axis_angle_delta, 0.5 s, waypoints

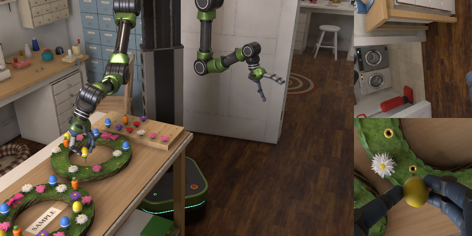R 665 -529 993, 0 1 -100, -50 87 0, 23, tips 0 -18 145, 12 21 146, -12 22 147. L 459 437 1048, 71 41 -56, -49 -28 -83, 126, tips 0 75 145, 12 -74 147, -12 -74 147. Base. Camera 1951 -511 1795, -85 25 -47, 28 96 0

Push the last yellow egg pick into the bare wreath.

right position: 0.0 0.0 -4.8; rotation: -0.94 0.34 0.01 0.5; gripper: 0.8; thumb: 0.0 1.2 -0.4; index: 0.0 -1.0 -0.3; middle: 0.0 -1.0 -0.3
left position: 0.0 0.0 0.0; rotation: -0.91 -0.41 -0.04 0.1
base: 0.0 0.0 0.0
